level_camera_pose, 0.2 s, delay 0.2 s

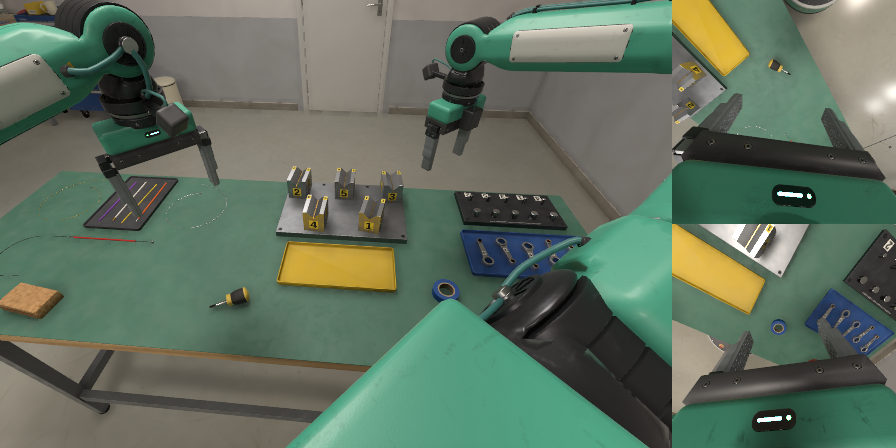R 227 342 565, 0 100 0, 81 0 59, 90. L -249 292 379, 0 100 0, -76 0 -65, 110. Camera 649, 0 69 72, 100 0 0
R557585391500600500581500559090 L438573345500600500424500435110

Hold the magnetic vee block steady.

R544598402500600500594500535090
